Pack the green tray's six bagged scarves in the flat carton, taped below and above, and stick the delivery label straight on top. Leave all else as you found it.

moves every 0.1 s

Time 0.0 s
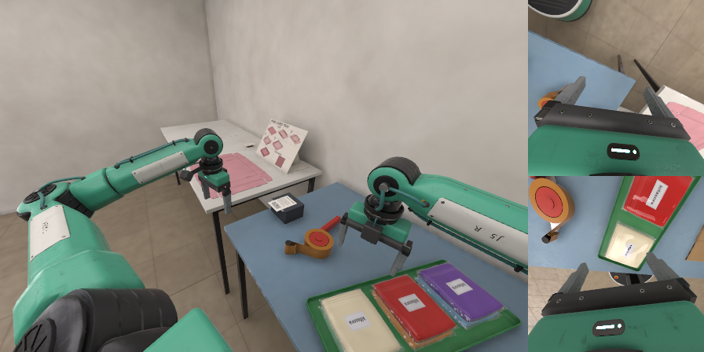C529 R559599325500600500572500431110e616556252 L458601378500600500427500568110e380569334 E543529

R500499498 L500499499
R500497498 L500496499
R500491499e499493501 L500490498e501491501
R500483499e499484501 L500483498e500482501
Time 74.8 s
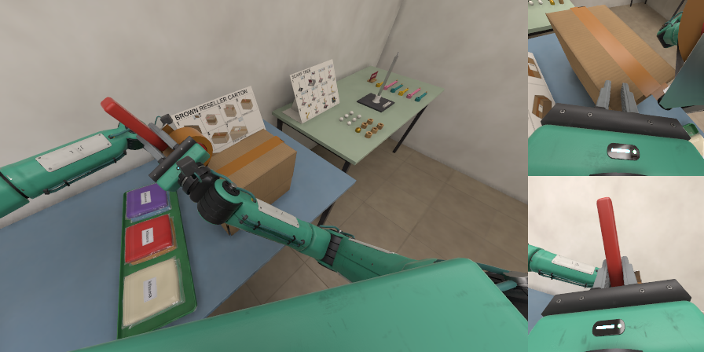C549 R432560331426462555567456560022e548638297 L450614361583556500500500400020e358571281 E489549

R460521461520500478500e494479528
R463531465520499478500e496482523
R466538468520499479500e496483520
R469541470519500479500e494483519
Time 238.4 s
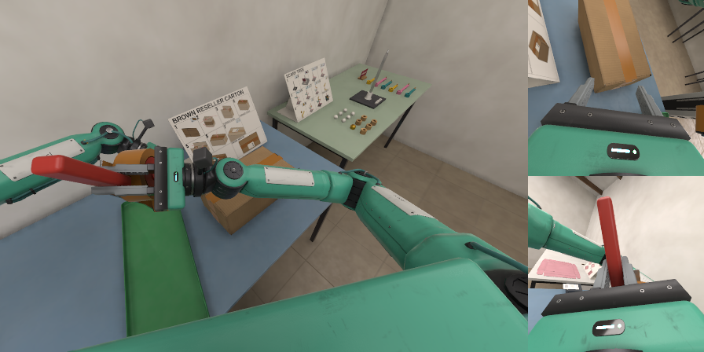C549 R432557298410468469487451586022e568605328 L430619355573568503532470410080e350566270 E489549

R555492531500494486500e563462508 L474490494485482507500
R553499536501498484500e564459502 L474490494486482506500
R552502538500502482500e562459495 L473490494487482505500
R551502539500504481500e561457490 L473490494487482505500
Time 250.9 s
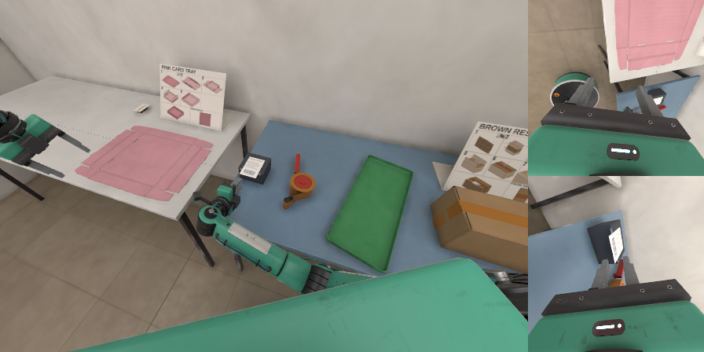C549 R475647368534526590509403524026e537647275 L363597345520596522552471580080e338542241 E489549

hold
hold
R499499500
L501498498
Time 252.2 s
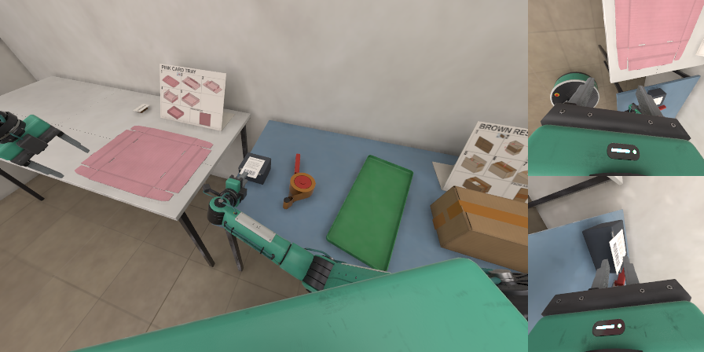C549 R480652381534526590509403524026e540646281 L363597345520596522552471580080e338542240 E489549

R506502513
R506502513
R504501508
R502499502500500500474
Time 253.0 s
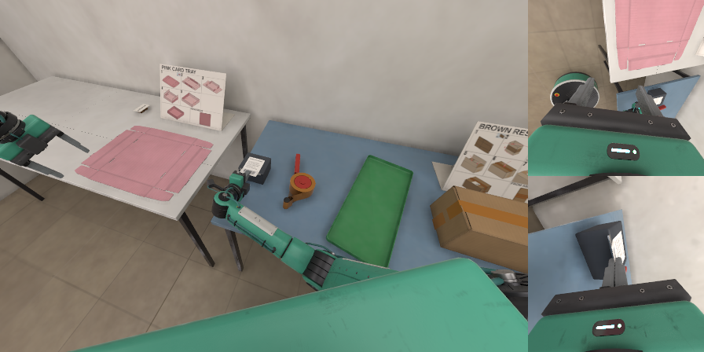C549 R482652387534525591509403523000e540644284 L363597345520595522552471580080e338542240 E489549

hold
R500501498
R499496493
R497489488
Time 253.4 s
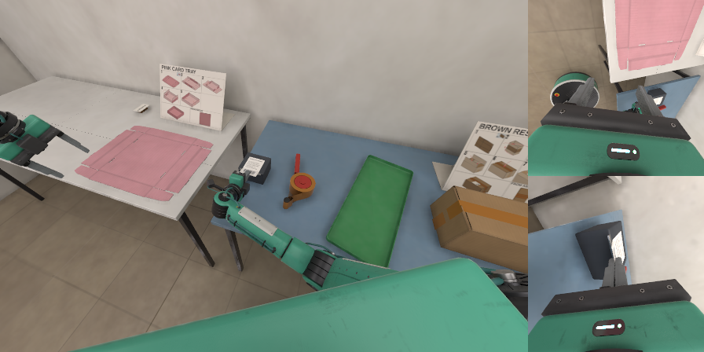C549 R482652386534525591509403524000e540645283 L363597345520596522552471581080e338542240 E489549

R494476481
R494467479
R495463481
R495461483
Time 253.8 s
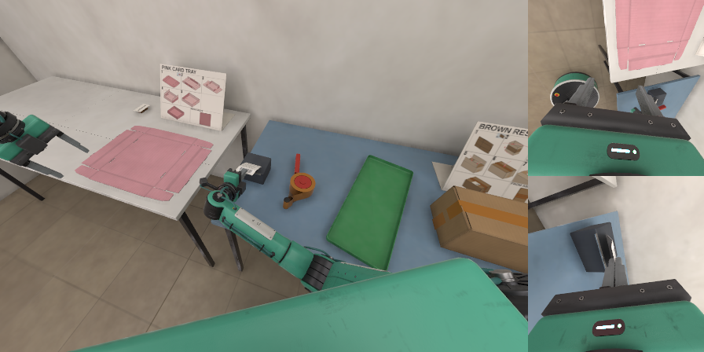C549 R479640378534526590509403524000e538645281 L363597345520595522552471580080e338542240 E489549

R495454484e490495505
R495450484e488493508
R497466489
R500487495
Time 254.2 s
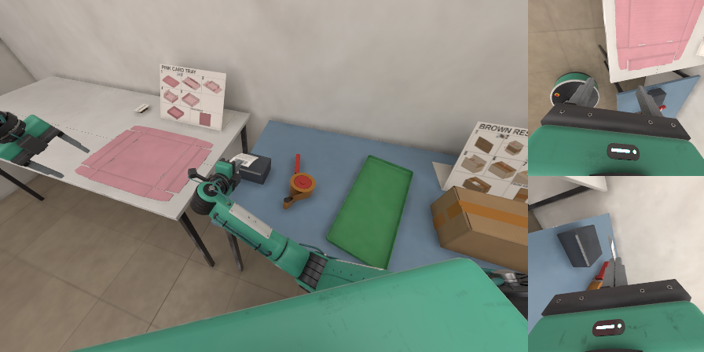C549 R477622372534526590509403524000e534644282 L363597345520595522552471580080e338542240 E489549

hold
hold
hold
hold
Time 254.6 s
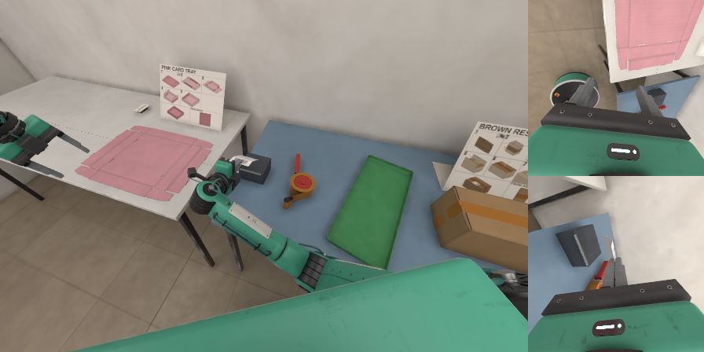C549 R477622372534526590509403524000e534644282 L363597345520596522552471580080e338542240 E489549

hold
R502499499
hold
hold
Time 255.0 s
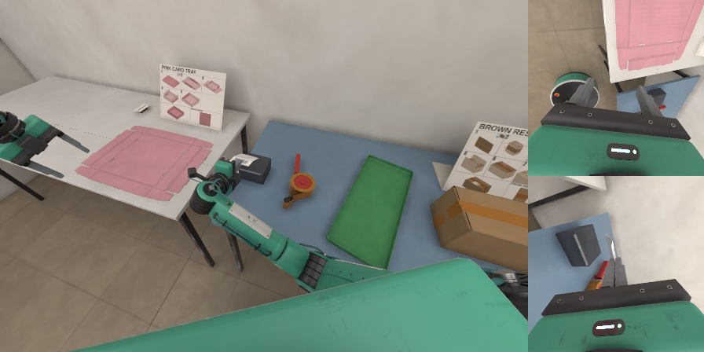C549 R477622372534526590509403524000e534644282 L363597345520595522552471580080e338542240 E489549

hold
R511495501507490505500 L526502500503512503460
R520490502514481509500 L551506501507524505460
R526488501517477510500 L564507502508528506460
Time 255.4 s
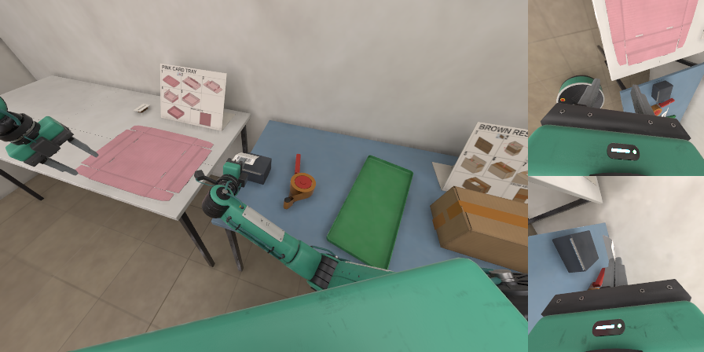C549 R481620373520518596512402516000e547647281 L374599345521595523566469569048e340542242 E489549

R525486499517476509500 L562506502508528505500e505497518
R524486498516474506500 L560508502508528504500
R523486498515474503500 L559508502509528503500
R523486497514473499500e582475506 L560508501509527502500
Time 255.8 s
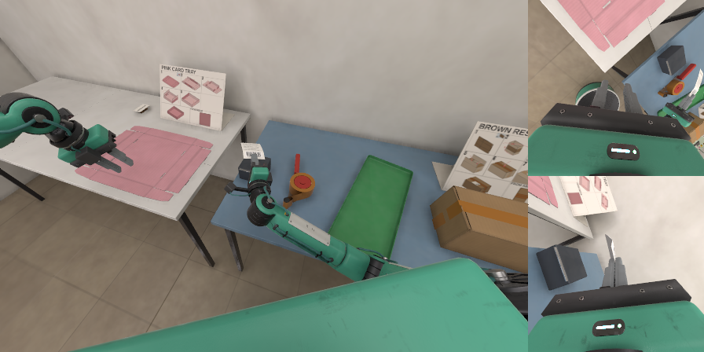C549 R490614372482495598519402499000e581645280 L399602346524594525590468531029e341542251 E489549

R524488496513473496500e580467507 L561507501509527502500
R525489496512473494500e575460506 L562507501509527502500
R525489496510473491500e566457503 L561507502510526501500
R524491495507473487500e558454503 L560507501510525500500
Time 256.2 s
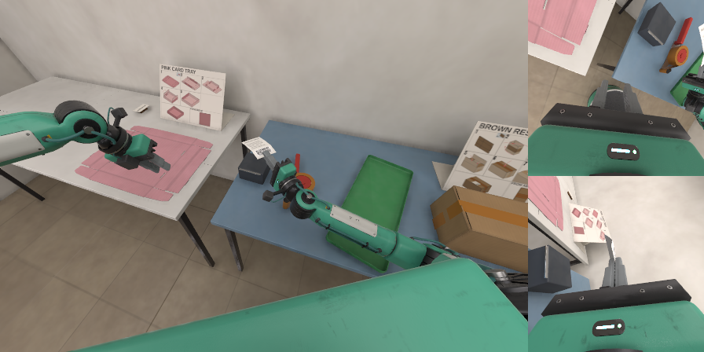C549 R500609370444483581512401489000e612629282 L425606347532591526595470489029e346542263 E489549

R524492494505473485500e550454502 L560507501510525499500
R525492494504474484500e540457501 L560507501510524499500
R526493495502475484500e531463500 L560507501510523499500
R527494495500474484500e523466503 L560507501510523498500
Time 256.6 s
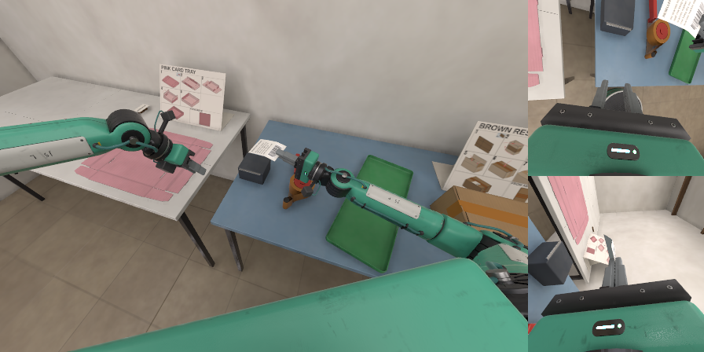C549 R511606368415497553495401485000e631610282 L452609348542587525583474451029e355544278 E489549

R528495494499474483500e518468507 L560507501511522498500
R530493494497474485500 L559507501512521498500
R532493494495474486500 L559507501511521498500e532511533
R533492493493474487500 L559506501512521498500e535510532
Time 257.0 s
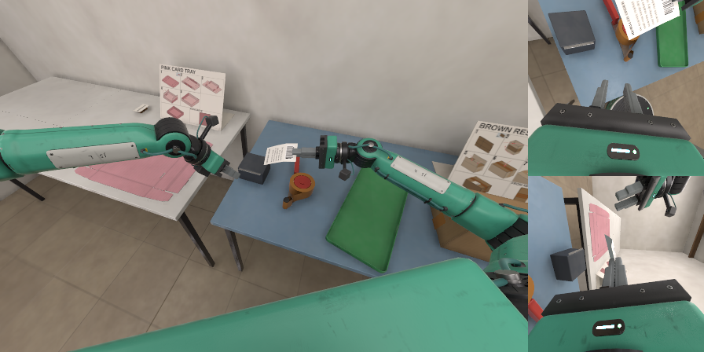C549 R523604365403520516478404485000e637597285 L478613348553582523561482423029e368549293 E489549

R534491493492473488500 L559507501513521499500e538510531
R534491492490473490500 L559507501513520499500
R532490493490475492500 L555506501512518500500
R519493496494484495500 L533504500508511500500
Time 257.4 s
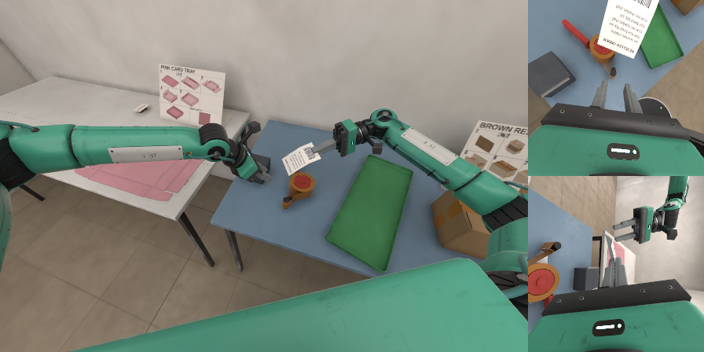C549 R538601361409533476469406489000e635591294 L503616348560578520535497406029e385552305 E489549

R505496498498494498500
hold
L497498498
hold
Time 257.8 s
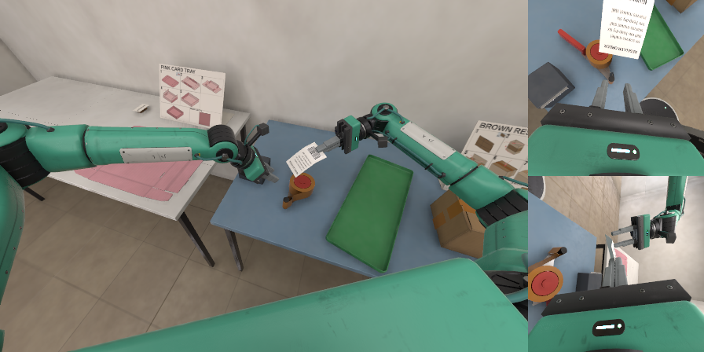C549 R540600361411534470468406489000e634590296 L506616348561577520532500405029e387553306 E489549

hold
R499500501
L499499499
R498499499
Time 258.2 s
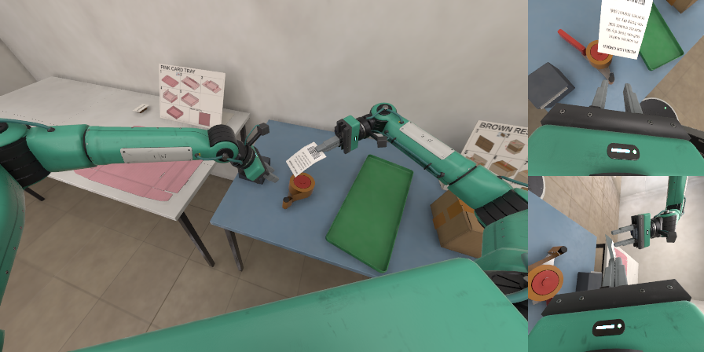C549 R540600361411534470468406489000e633591296 L506616349561577520532500405029e387553306 E489549

R498499499
L499499499
hold
B500498498
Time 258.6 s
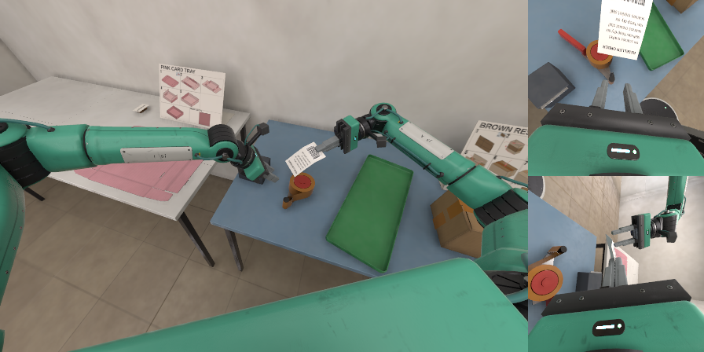C549 R540600362411534470468406489000e633591296 L506616349561577520532500405029e387553306 E489549

B502492489
B504483477
B506473465
B507464454
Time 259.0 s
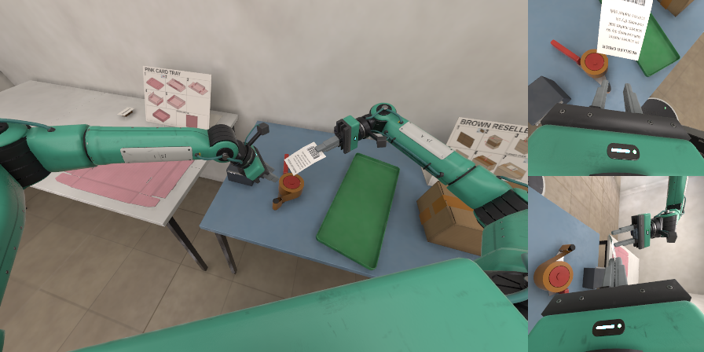C549 R540600362411535470467406489000e634591297 L507616349561577520532500405029e389553307 E489549

B508457445
B508451437
B509446430
B509443425
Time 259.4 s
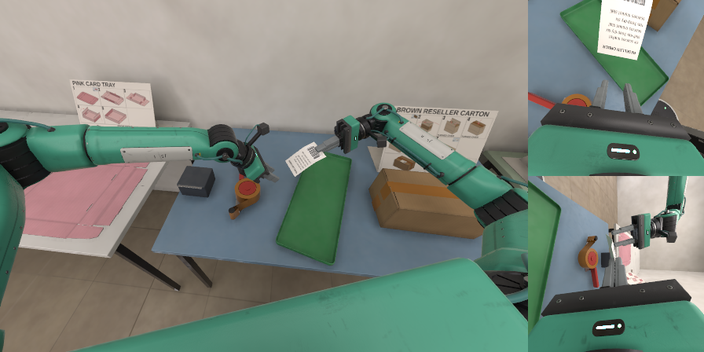C549 R540600361411534470468406489000e634591296 L506616349561577520532500405029e388553306 E489549

B510441423
B510440423
B509441424
B509444427
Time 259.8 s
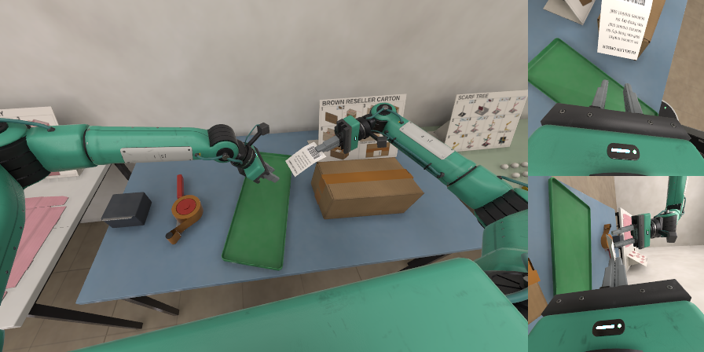C549 R540600361411534470468406489000e633591295 L506616348561577520532499405029e387553305 E489549

B509449433
B508455441
B507462450
B505471461
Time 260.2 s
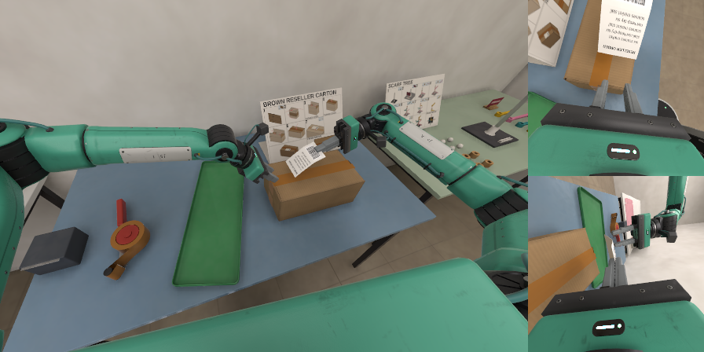C549 R539600361411534470468406489000e632591296 L505616348560577520532500405029e385553305 E489549

B504479472
B503488485
hold
hold
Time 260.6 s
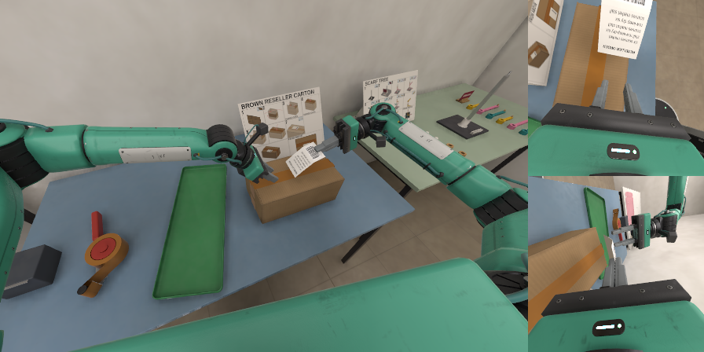C549 R539600361411534470468406489000e632591296 L505616348561577520532500405029e385553306 E488549

hold
hold
hold
hold
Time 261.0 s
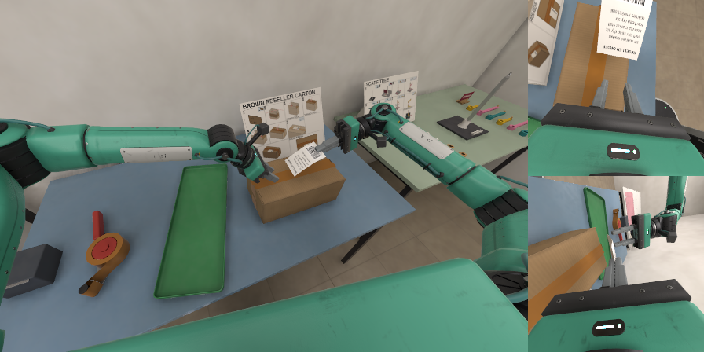C549 R540600362411534470468406489000e633591296 L506616349561577520532500405029e387553306 E489549

hold
hold
R496523501500499500500 L508505504
R494546504 L518511511500499500500
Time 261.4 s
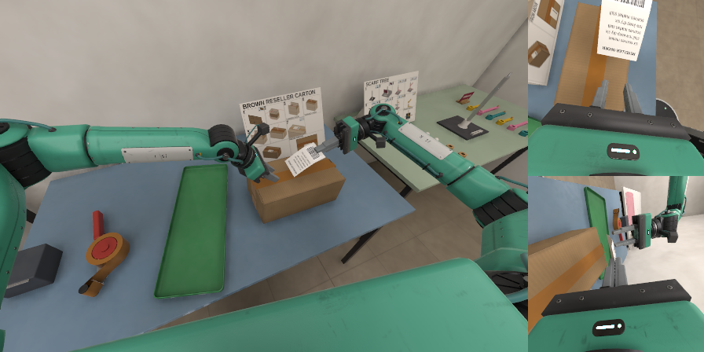C549 R539604362411534470468406488000e632592297 L508617350561577520532500405029e389554307 E489549

R495549504500499500500 L523515515
R498538502501499498500 L521513513501499500500
R500528500502500495500 L512507506
R502522499503500492500
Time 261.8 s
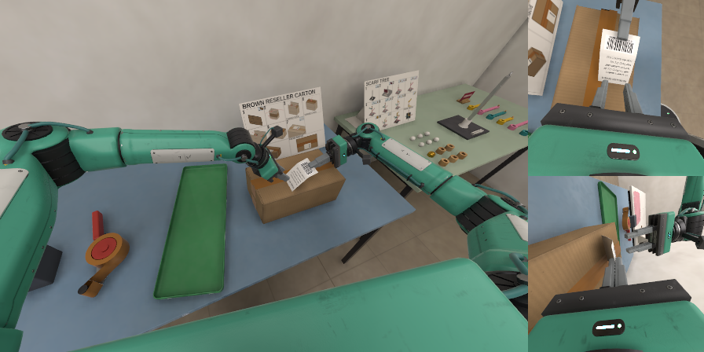C549 R538622363412537469465407487000e628598296 L516622354560577521533500406029e397558311 E489549

R505519500505500488500
R506518502506500484500
R506515502506500482500
R505511501506500484500 L501501500
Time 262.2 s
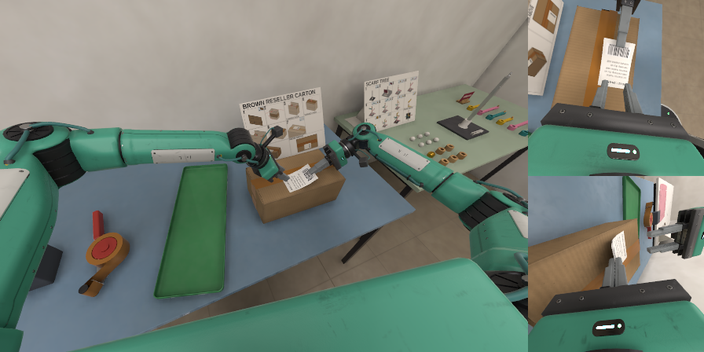C549 R541630364422557472447418481000e629595298 L516622355560577521533500406029e397558311 E489549

R503506499504500490500 L508511502
L516521504
R501499499501500499500 L517525504
L512522503
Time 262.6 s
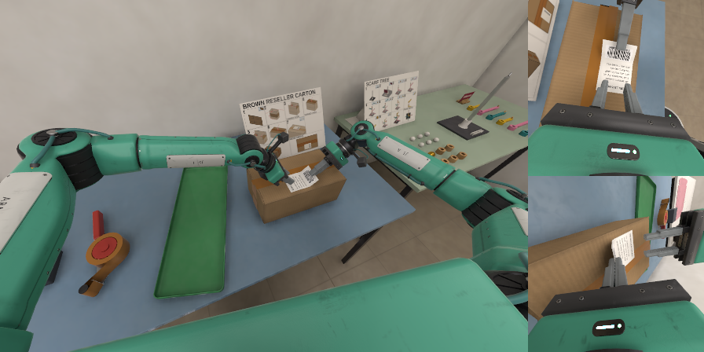C549 R542632364428564474439424478000e630593299 L521630357560577521533500406029e404563313 E489549

L505520501e510511502
R499498499500500500514 L501516499
R499498499 L499509499
hold
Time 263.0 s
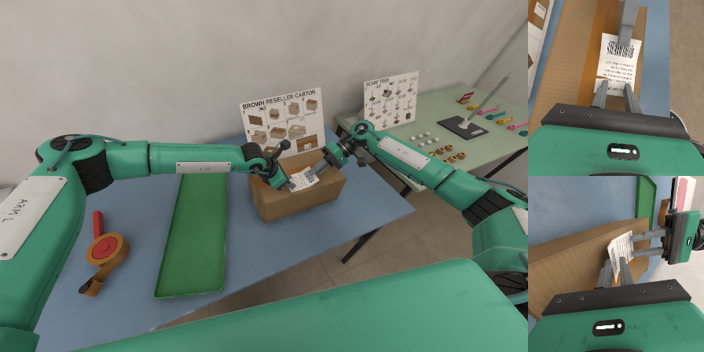C549 R542632365428565474439424478014e630593299 L523636358561576522533501406029e406567314 E489549

hold
hold
hold
R501498500
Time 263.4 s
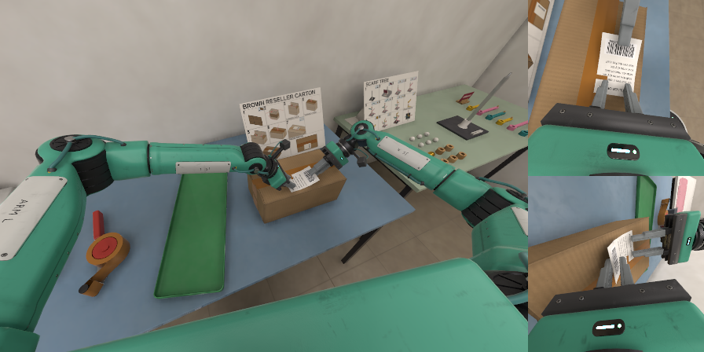C549 R542632365428565474439424478014e630594299 L523636358561576522533500406029e406567314 E489549

R509492503
R519485507500500500540
R531477511500500500540
R540472514500500500540
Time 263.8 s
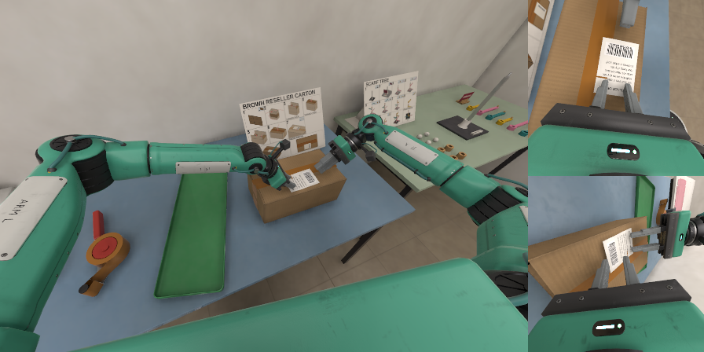C549 R550626368428564475439424478037e632590299 L523636358561576522533500406029e406567314 E489549

R545468516500500500523
R545468516500500500515 L500504499
R537472513 L504498501
R529477510 L511491503
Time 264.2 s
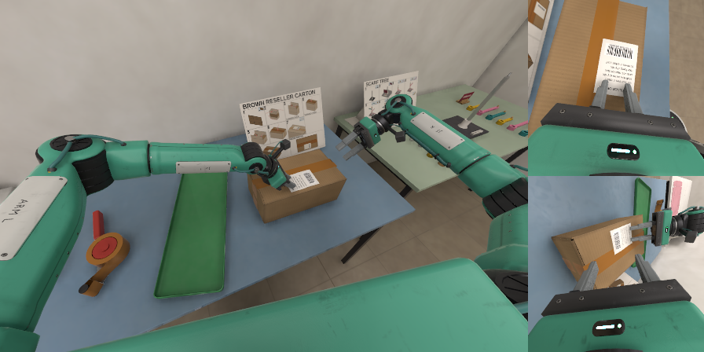C549 R568613374428564475440423478070e634584299 L523636358561577521533500406029e406566314 E489549

R525478508 L521491507
R524477507 L524497507
R524477507 L516506504
R521479507 L506509501
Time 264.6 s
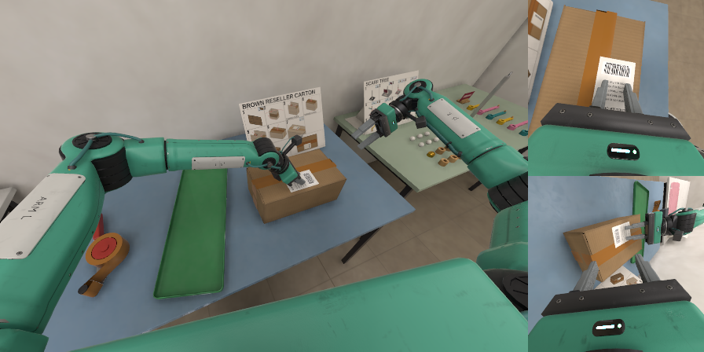C549 R580604378427564475440423478070e634580300 L532635360560577521533500406029e414567315 E489549

R512487504 L504500501
L510492503
R500500499 L520492506
L525497507
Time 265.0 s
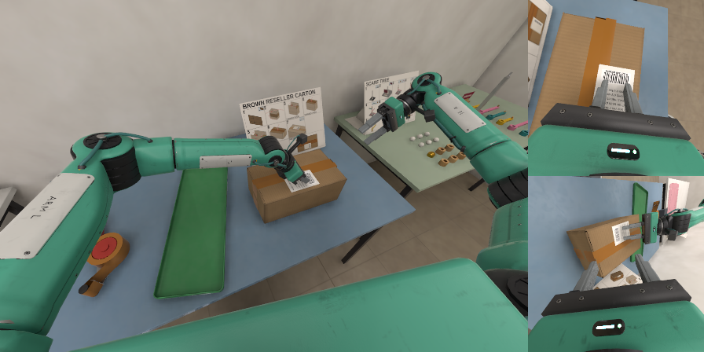C549 R583601379428564475440423478070e634578301 L537634362560577521533500406029e420568316 E489549

L517506504
L505509501
L496496499
L491481497500500500540
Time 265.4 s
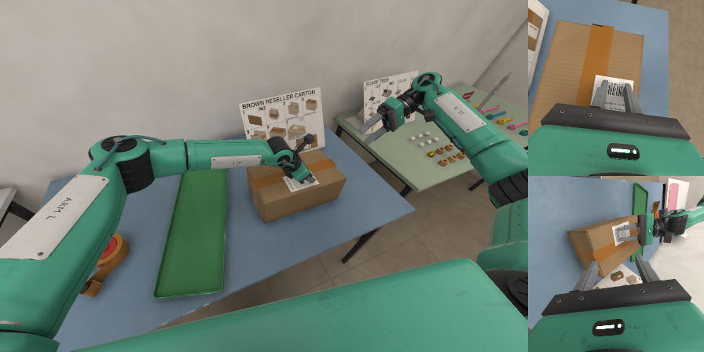C549 R583601379428564475440423478070e634578301 L541635364560577521533500406029e424569317 E489549

L481469493
L471466488e468476497
L464466486e462475494
L461467484
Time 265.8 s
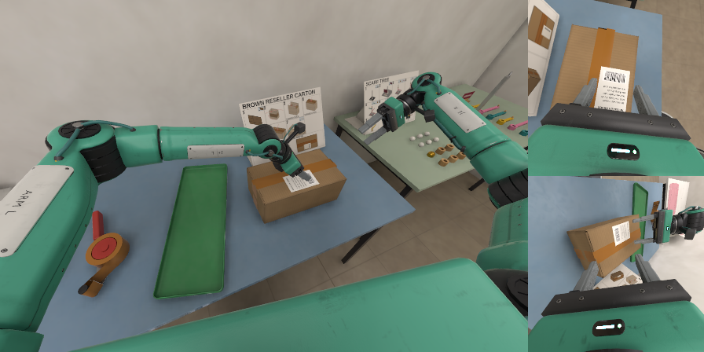C549 R583601379428564475440423478070e634578301 L530622360561577522533501406069e411559315 E489549

L460468484
L460468484
L460468484
L463469485
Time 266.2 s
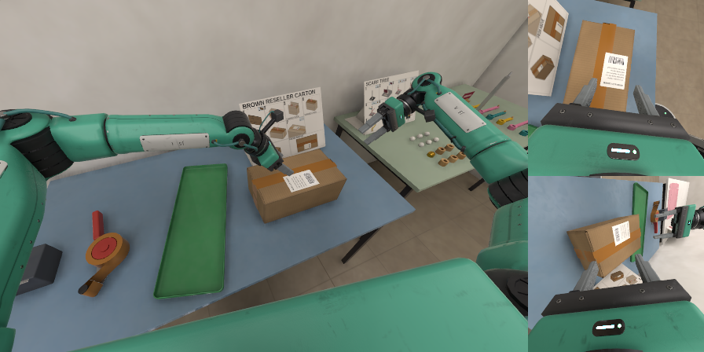C549 R583601379428564475440423478070e634578301 L513608354560577522533501406069e393551309 E489549

L477480490
L492493496
hold
L500500499
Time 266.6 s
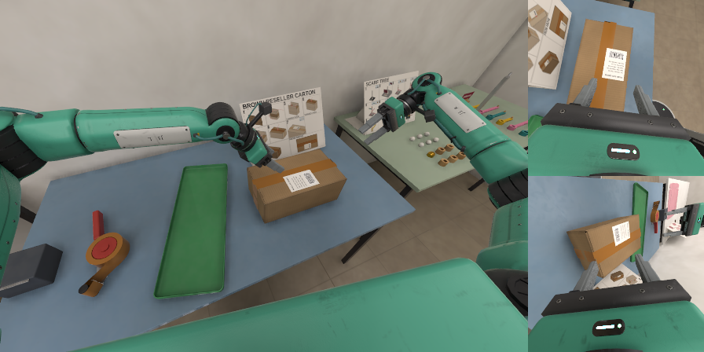C549 R583601379428564475440423478070e634579301 L508603352560577521533500406069e388548307 E489549

hold
hold
R499497498
R499497497 L499498497
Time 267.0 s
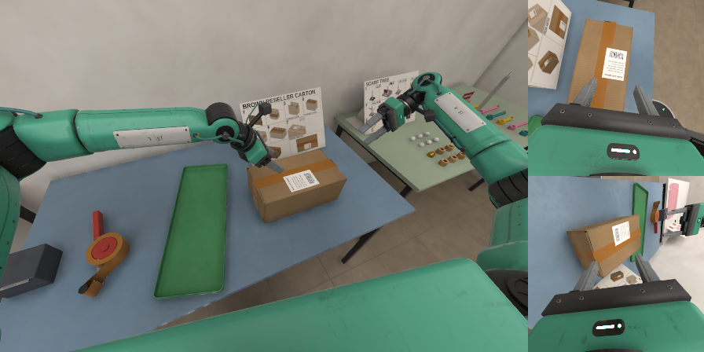C549 R583601379428564475440423478070e634578301 L507603352560577521533500406069e388549306 E489549

R499497497
R499498497
hold
hold
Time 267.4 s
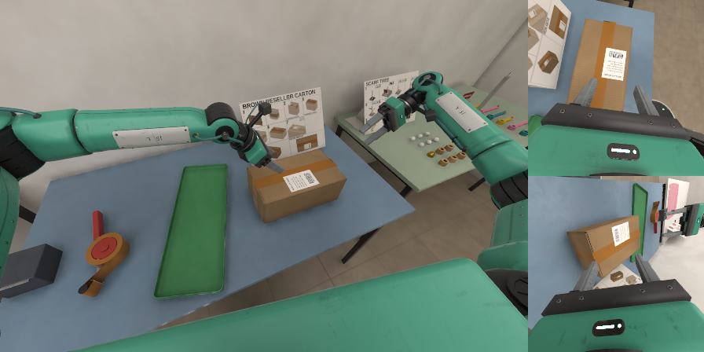C549 R583600378428564475440423478070e634578300 L507603352560577521533500406069e387548306 E489549

hold
hold
hold
hold
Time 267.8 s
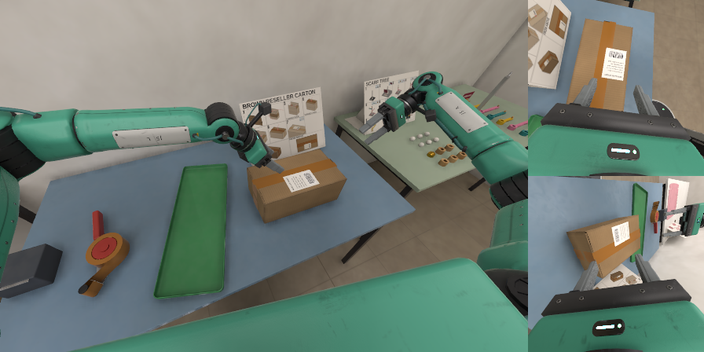C549 R583600378428564475440423478070e634578300 L507603352560577521533500406069e387548306 E489549

hold
hold
hold
hold
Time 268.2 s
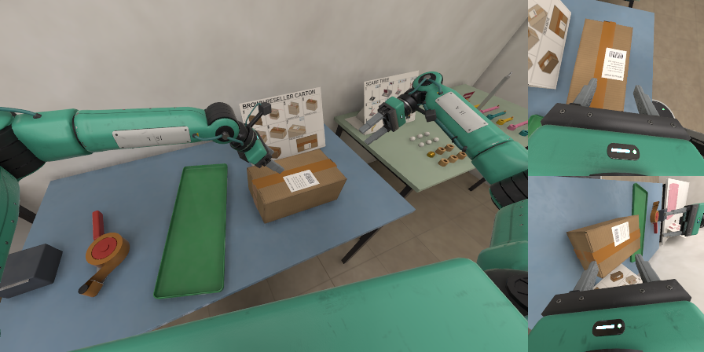C549 R583600378428564475440423478070e634578300 L507603352560577521533500406069e387548306 E489549

done
